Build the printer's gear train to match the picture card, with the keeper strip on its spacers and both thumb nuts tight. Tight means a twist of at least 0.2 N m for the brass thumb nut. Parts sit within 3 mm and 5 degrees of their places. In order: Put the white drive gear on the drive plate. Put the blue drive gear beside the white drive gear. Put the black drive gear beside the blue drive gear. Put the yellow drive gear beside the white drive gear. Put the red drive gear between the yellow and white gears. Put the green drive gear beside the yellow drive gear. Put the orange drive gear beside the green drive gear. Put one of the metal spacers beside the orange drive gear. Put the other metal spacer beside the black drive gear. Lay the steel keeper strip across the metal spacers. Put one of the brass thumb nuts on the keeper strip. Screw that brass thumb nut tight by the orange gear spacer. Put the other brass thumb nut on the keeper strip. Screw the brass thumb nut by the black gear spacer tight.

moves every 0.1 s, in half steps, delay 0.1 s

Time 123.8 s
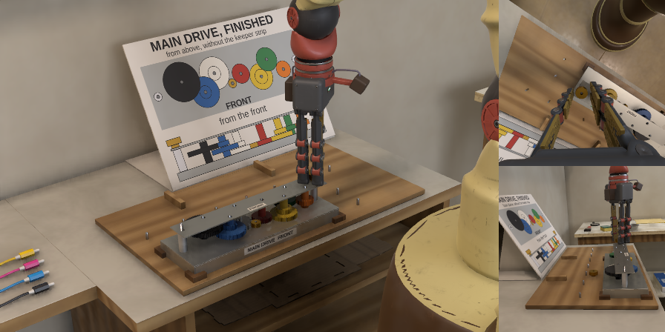C526 R524664578501600500478500402036e552512520

R501496497500378500500
R501498497500378500500
R501498497500378500500
R501496497499376498500
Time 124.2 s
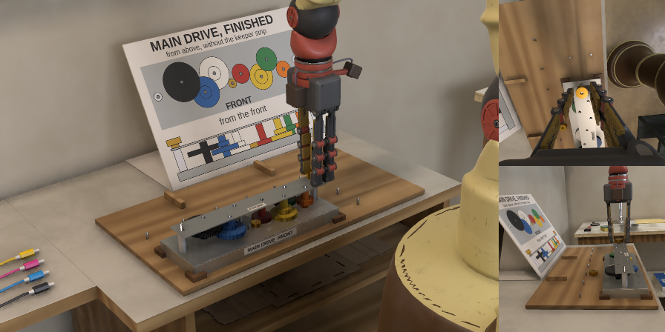C526 R524664578501600500561500421036e552512520

R501496497500376500500
R501496497500378500500
R501496497500404500464
R501496497502450499500
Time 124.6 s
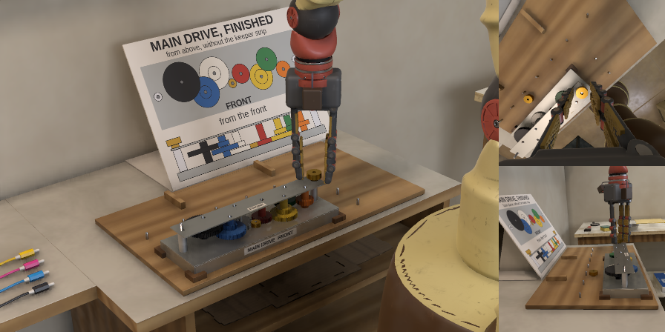C526 R524664578501600500600499498036e552512520

hold
R501498497500500500500
R501496497
hold
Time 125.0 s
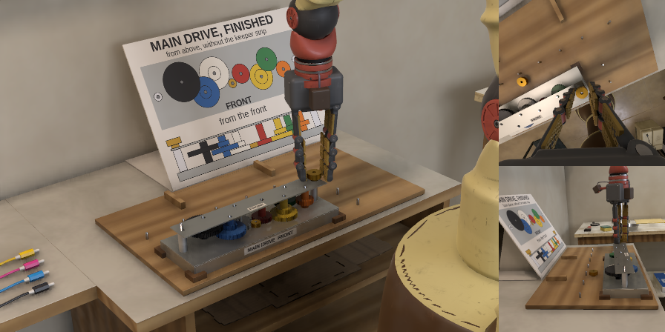C526 R524664578501600500598499520027e552512520

hold
hold
R501496497500526500500
R501496497500574500500
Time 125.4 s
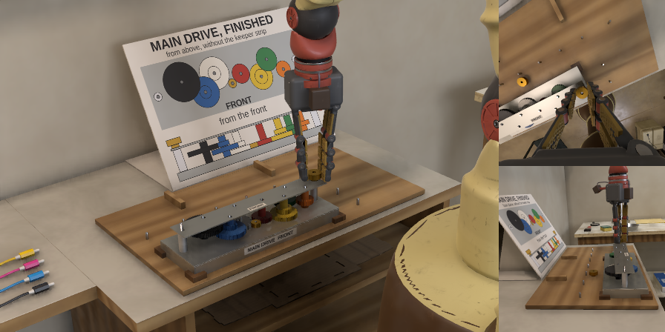C526 R524664578501600500598499519023e552512520

R501496497501608502500
R501496497501620502500
R501496497501622502500
R501496497501624502500
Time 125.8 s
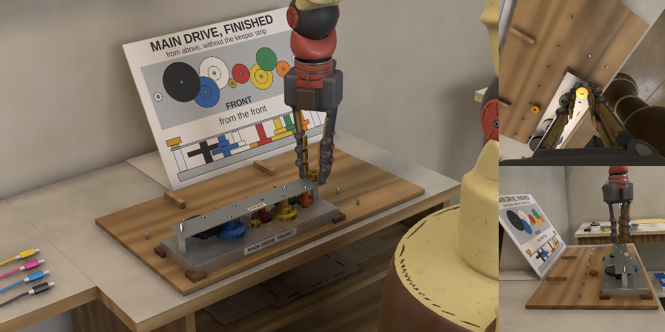C526 R524664578501600500589500455023e552512520

R501496497501624502500
R501496497501624502500
R501496497501622502500
R501496497501622502500
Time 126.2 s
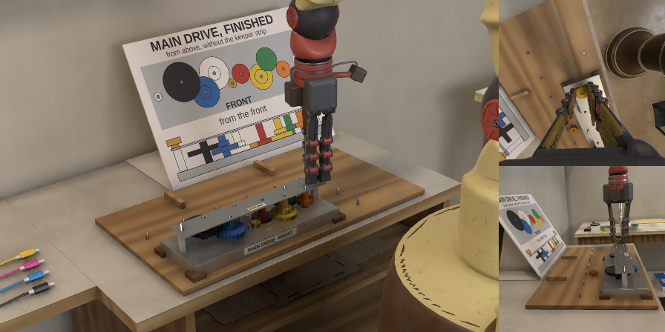C526 R524664578501600500521500402023e552512520

R501496497501624502500
R501496497501624502500
R501496497501622502500
R501496497501622502500
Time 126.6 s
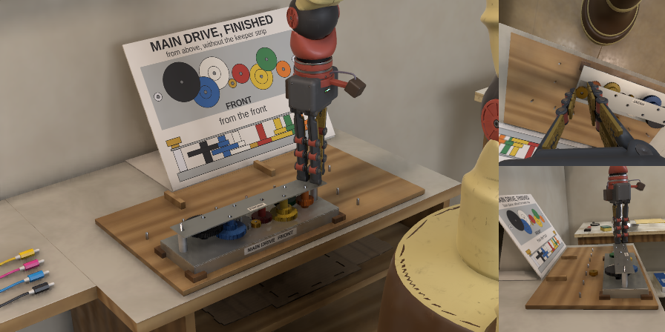C526 R524664579501600500438501422023e552512520

R501496497501624502500
R501496497501624502500
R501496497501624502500
R501496497501622502500
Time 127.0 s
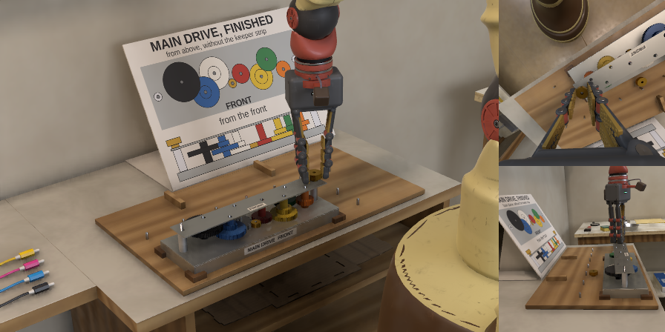C526 R524665578501600500400501499023e552512520

R501496497501622502500
R501496497501624502500
R501494497501624502500
R501494497503622501500
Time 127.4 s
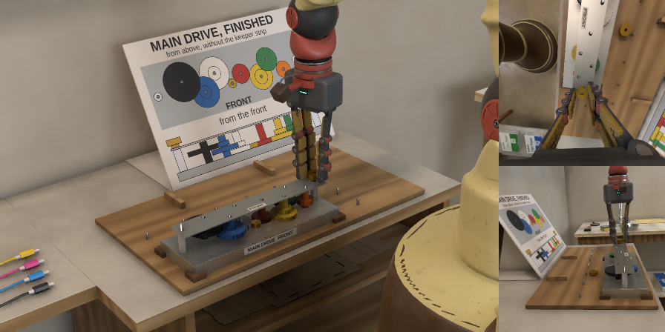C526 R524665578501600500436501577023e552512520

R501494497503622501500
R501494497503624501500
R501494497503624501500
R501494497503622501500
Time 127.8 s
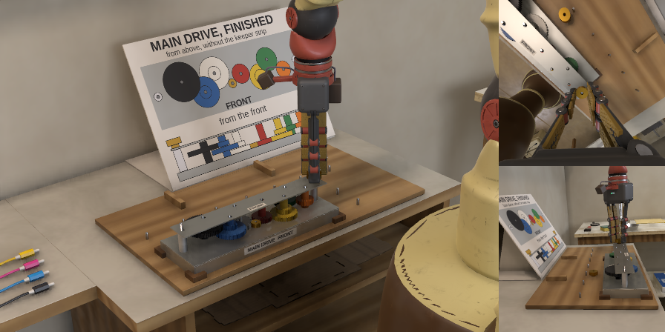C526 R524665578501600500519500598023e552512520

R501494497503596501500
R501494497503550501500
hold
hold
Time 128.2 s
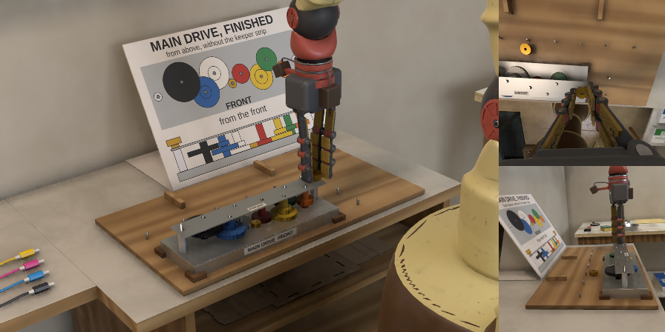C526 R524665578501600500575500566023e552512520

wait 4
R502492499
hold
hold
R502492499500500500513
hold
hold
hold
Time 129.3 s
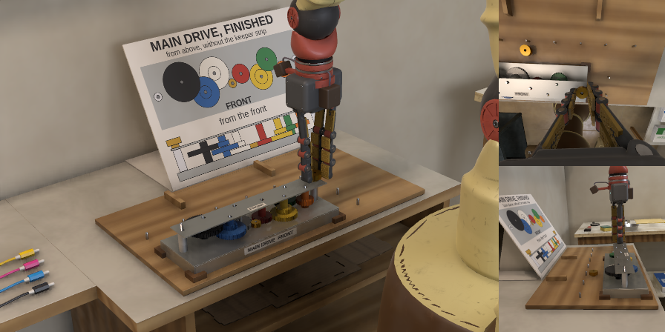C526 R524665578500600500575500566023e552512520

hold
hold
hold
hold
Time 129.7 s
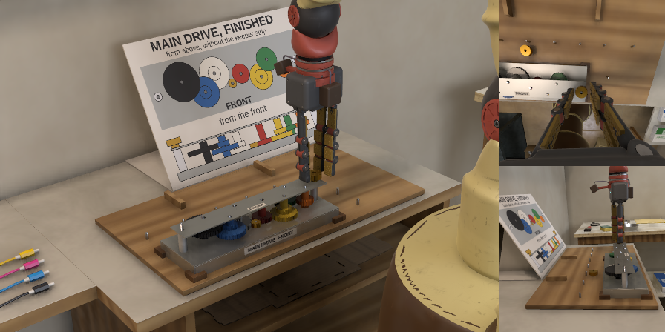C526 R524664579500600500575500566037e552512519

R500498496500474500500
R500498496500428500500
R501496497501392497500
R501496497501380497500
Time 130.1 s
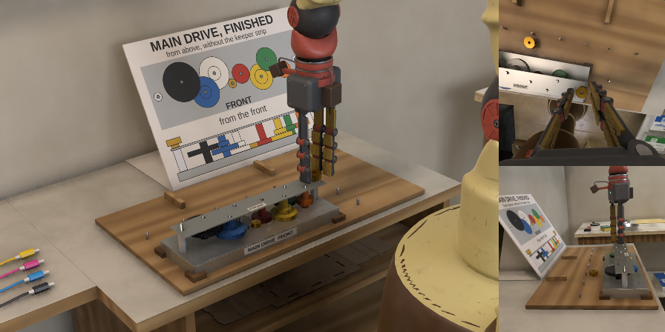C526 R524664578500600500558500581036e552512519

R501496497499378498500
R501496497500380500500
R501496497500380500500
R501496497499378498500
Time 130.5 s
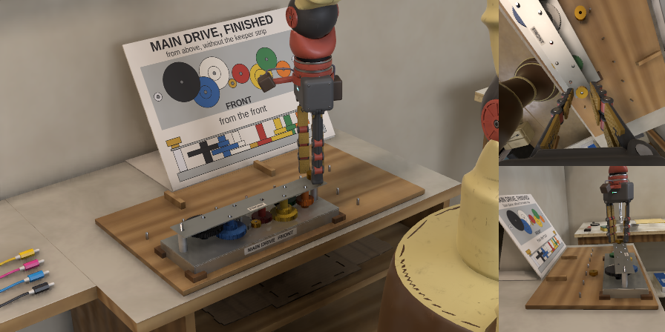C526 R524664578501600501476500597036e552512519

R501498497499378498500
R501498497499378498500
R501496497499380498500
R501496497500380500500
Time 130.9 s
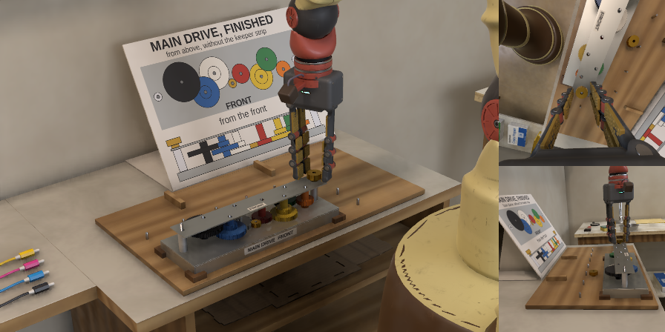C526 R524664578501600500410501543036e552512519

R501496497500378500500
R502496499499378498500
R502496499499378498500
R501498497499380498500
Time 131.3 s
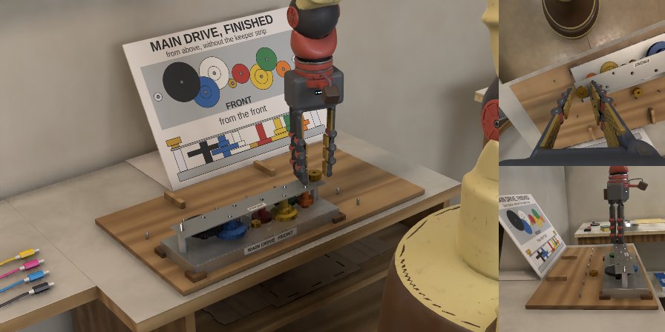C526 R524664578501600500409501459036e552512519

R501498497500380500500
R501496497500378500500
R501496497500404500464
R501496497500452500500
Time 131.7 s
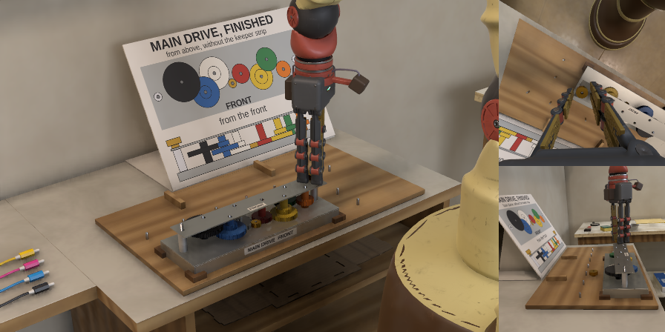C526 R524664579500600500473500404036e552512520

hold
hold
hold
hold
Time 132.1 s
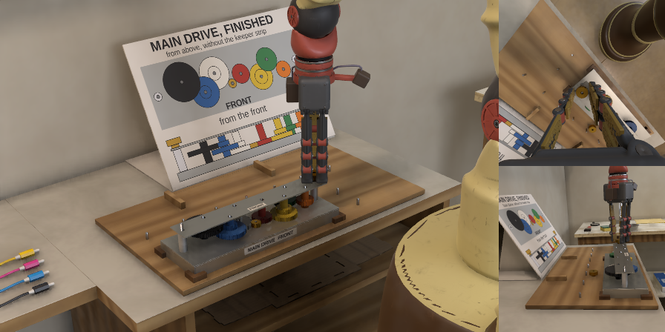C526 R524664579500600500494500400029e552512520

hold
hold
R501498497500522500500
R501496497500564500500
